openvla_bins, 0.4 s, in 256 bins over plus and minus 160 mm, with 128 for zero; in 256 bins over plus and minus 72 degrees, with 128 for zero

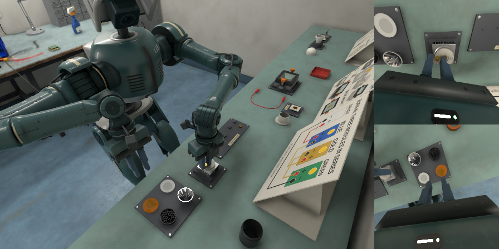R -132 129 638, 27 86 44, -71 48 -51, 24. L 62 134 756, 3 75 66, 80 -41 43, 18. Base. Camera 671, -3 -75 -66

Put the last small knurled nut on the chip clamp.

128 128 128 128 128 128 56 128 126 126 126 72 79 42 128 128 128
